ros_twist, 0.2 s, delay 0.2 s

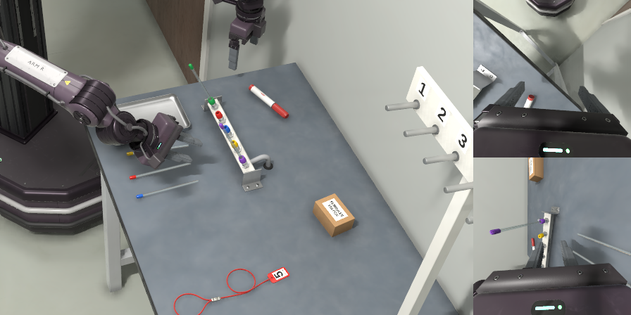R 684 -338 103, 53 61 -59, -22 -57 -79, 34. L 610 68 63, 0 0 -100, 0 100 0, 110. Camera 1219 -1392 1409, -25 62 -74, 88 46 9

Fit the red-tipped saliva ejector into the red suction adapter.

right_twist: {linear: {x: -0.034, y: 0.003, z: -0.030}, angular: {x: 0.39, y: 0.74, z: -0.63}}
right_gripper: {position: 0.034}
left_twist: {linear: {x: 0.000, y: 0.000, z: 0.000}, angular: {x: 0.00, y: 0.00, z: 0.00}}
left_gripper: {position: 0.110}
